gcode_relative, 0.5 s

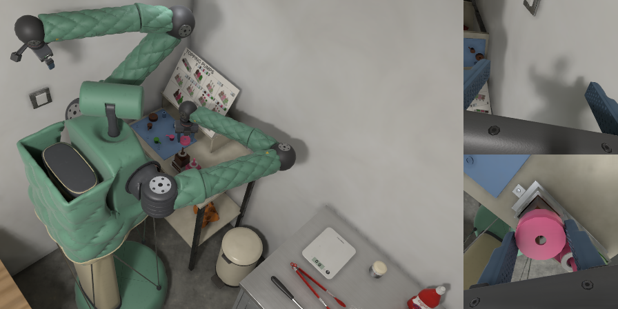R 501 98 189, 0 1 -100, 83 -55 0, 54. L 7 363 749, 23 51 -83, -12 86 50, 110. Base. Camera -418 -879 1713, 52 38 -76, 72 -68 15

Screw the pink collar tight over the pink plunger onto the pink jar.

T1 G91 G1 X-17.6 Y-75.6 Z4.3 A0.2 B-0.3 C16.4 S46.0
T2 G91 G1 X0.1 Y-1.6 Z0.4
